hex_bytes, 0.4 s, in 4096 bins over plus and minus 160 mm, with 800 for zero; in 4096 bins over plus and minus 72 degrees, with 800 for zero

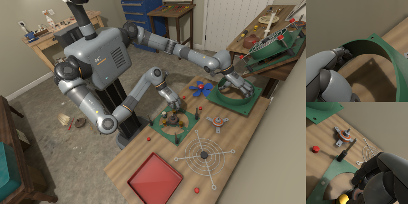R -4 638 549, 0 100 -1, 67 0 -75, 29, tips 17 24 124, 26 69 124, 6 70 124, -13 40 66. L 338 646 588, 0 100 1, -73 -1 68, 96, tips 18 27 113, 32 -130 106, 6 -131 108, -20 -128 105. Base. Camera 731, -15 72 68, 98 20 0

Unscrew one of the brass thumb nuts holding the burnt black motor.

8297E6829800800800B0E80080080080080080080080080080080080071576CADE803803802000800800800800800800800800800800800800800800800
